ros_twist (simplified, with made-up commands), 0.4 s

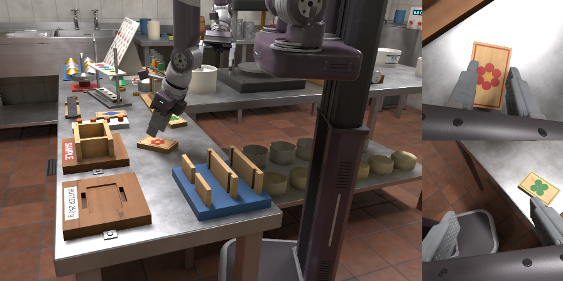R 278 -66 186, 7 68 -73, 100 -8 2, 94. L 423 222 55, 39 -14 -91, -33 -94 1, 38. Base. Camera 231 1138 413, 4 -92 -39, -100 -6 3

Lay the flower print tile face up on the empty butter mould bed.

right_twist: {linear: {x: 0.000, y: 0.000, z: 0.000}, angular: {x: 0.00, y: 0.00, z: 0.00}}
right_gripper: {position: 0.094}
left_twist: {linear: {x: -0.002, y: 0.002, z: -0.001}, angular: {x: 0.00, y: 0.00, z: 0.00}}
left_gripper: {position: 0.080}
cmd_vel: {linear: {x: 0.000, y: 0.000}, angular: {z: 0.000}}
